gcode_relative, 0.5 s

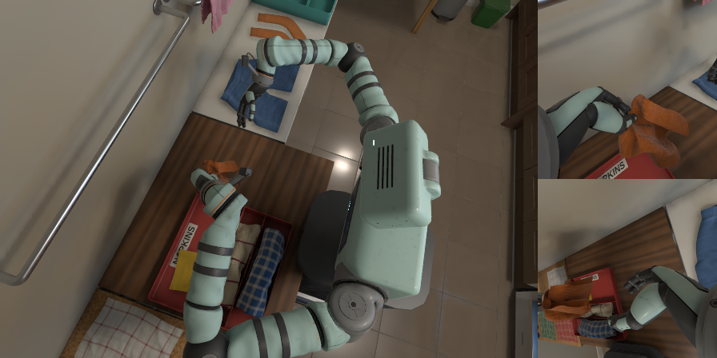R 472 -185 265, -23 94 -24, 47 -11 -87, 52, tips 13 7 104, 18 72 105, 3 72 105. L 495 22 277, -4 -42 -91, -99 13 -2, 0, tips 19 -43 101, 17 -52 105, 4 -28 98. Base. Camera 315 278 1024, 4 -38 -92, -95 -31 8

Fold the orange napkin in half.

T1 G91 G1 X1.2 Y28.1 Z12.6 A0.5 B7.2 C-8.2 S52.4
T2 G91 G1 X2.2 Y14.7 Z9.6 A-2.7 B1.1 C6.6 S0.0
